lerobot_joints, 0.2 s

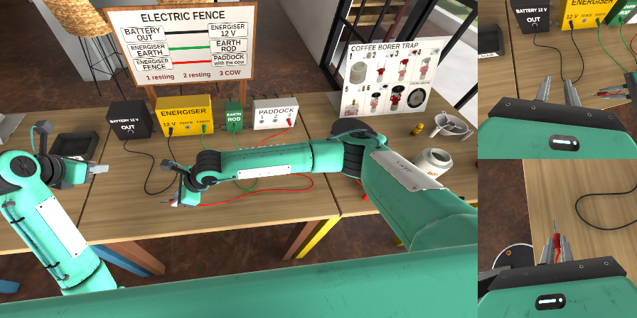R joints 62 15 -94 101 -119 48 -1, 455 155 70, 2 60 -80, 100 -3 1, 13. L joints 12 4 23 131 26 -111 153, 511 340 202, 59 -21 -78, -34 -94 0, 29. Torso joints 709. Base. Camera 128 -8 692, 60 -7 -80, -11 -99 0
{"right_j1.pos": 61.9, "right_j2.pos": 15.3, "right_j3.pos": -93.7, "right_j4.pos": 100.6, "right_j5.pos": -119.0, "right_j6.pos": 47.9, "right_j7.pos": -1.0, "right_grip.pos": 12, "left_j1.pos": 11.7, "left_j2.pos": 4.0, "left_j3.pos": 22.8, "left_j4.pos": 130.8, "left_j5.pos": 26.3, "left_j6.pos": -110.8, "left_j7.pos": 153.0, "left_grip.pos": 26, "t1.pos": 709.0, "forward.pos": 0.0, "left.pos": 0.0, "turn_left.pos": 0.0}

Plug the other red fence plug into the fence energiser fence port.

{"right_j1.pos": 61.2, "right_j2.pos": 15.2, "right_j3.pos": -90.9, "right_j4.pos": 100.9, "right_j5.pos": -126.3, "right_j6.pos": 51.2, "right_j7.pos": 10.6, "right_grip.pos": 0, "left_j1.pos": 11.7, "left_j2.pos": 4.0, "left_j3.pos": 22.8, "left_j4.pos": 130.7, "left_j5.pos": 26.3, "left_j6.pos": -110.8, "left_j7.pos": 153.0, "left_grip.pos": 26, "t1.pos": 709.0, "forward.pos": 0.1, "left.pos": -0.1, "turn_left.pos": 0.0}
